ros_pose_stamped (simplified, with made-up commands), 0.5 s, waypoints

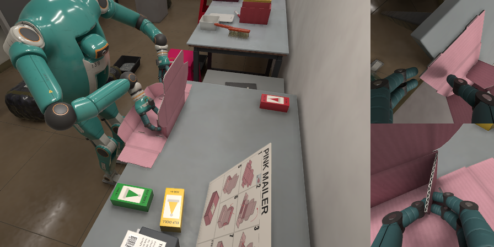R 500 -206 24, 58 -28 -77, -41 -91 2, 0, tips 0 -10 144, 12 6 144, -12 3 144. L 412 140 5, 29 -59 -75, 65 -46 61, 50, tips 0 34 146, 12 -32 146, -12 -33 147. Base. Camera 824 -827 726, -22 68 -70, 96 28 -3
right_pose: {position: {x: 0.5003, y: -0.2063, z: 0.0240}, orientation: {x: 0.919, y: -0.195, z: 0.332, w: 0.080}}
right_gripper: {position: 0.0000}
right_thumb: {thumb_x: 0.0000, thumb_y: -0.0098, thumb_z: 0.1444}
right_index: {index_x: 0.0115, index_y: 0.0060, index_z: 0.1441}
right_middle: {middle_x: -0.0115, middle_y: 0.0027, middle_z: 0.1442}
left_pose: {position: {x: 0.4124, y: 0.1397, z: 0.0054}, orientation: {x: 0.854, y: 0.383, z: 0.011, w: 0.351}}
left_gripper: {position: 0.0495}
left_thumb: {thumb_x: 0.0000, thumb_y: 0.0340, thumb_z: 0.1457}
left_index: {index_x: 0.0115, index_y: -0.0323, index_z: 0.1462}
left_middle: {middle_x: -0.0115, middle_y: -0.0330, middle_z: 0.1466}
base: {forward: 0.0000, left: 0.0000, turn_left: 0.000}

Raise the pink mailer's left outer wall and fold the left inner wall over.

right_pose: {position: {x: 0.5012, y: -0.2097, z: 0.0063}, orientation: {x: 0.924, y: -0.191, z: 0.319, w: 0.091}}
right_gripper: {position: 0.0005}
right_thumb: {thumb_x: 0.0000, thumb_y: 0.0129, thumb_z: 0.1314}
right_index: {index_x: 0.0115, index_y: -0.0111, index_z: 0.1376}
right_middle: {middle_x: -0.0115, middle_y: -0.0122, middle_z: 0.1366}
left_pose: {position: {x: 0.4441, y: 0.1231, z: 0.0658}, orientation: {x: 0.882, y: 0.282, z: 0.030, w: 0.377}}
left_gripper: {position: 0.0499}
left_thumb: {thumb_x: 0.0000, thumb_y: 0.0344, thumb_z: 0.1450}
left_index: {index_x: 0.0115, index_y: -0.0326, index_z: 0.1462}
left_middle: {middle_x: -0.0115, middle_y: -0.0333, middle_z: 0.1466}
base: {forward: 0.0001, left: 0.0000, turn_left: 0.000}
